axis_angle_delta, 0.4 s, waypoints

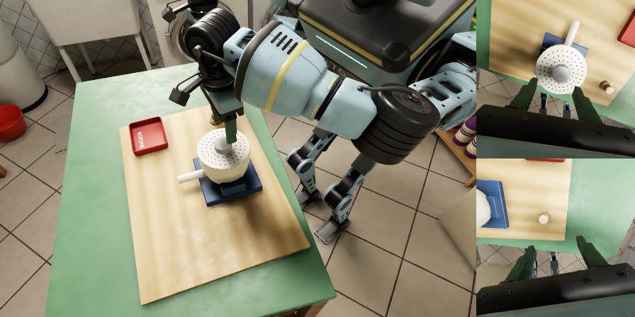R 429 -217 1054, 1 0 -100, 0 -100 0, 72. L 536 24 1055, -1 1 -100, -16 -99 -1, 63. Base. Camera 752 424 1536, -32 -52 -80, -83 56 -4

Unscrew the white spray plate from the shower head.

right position: 0.0 0.0 0.0
left position: 0.1 0.0 -1.8; rotation: 0.00 0.00 -1.00 21.7
base: 0.0 0.0 0.0
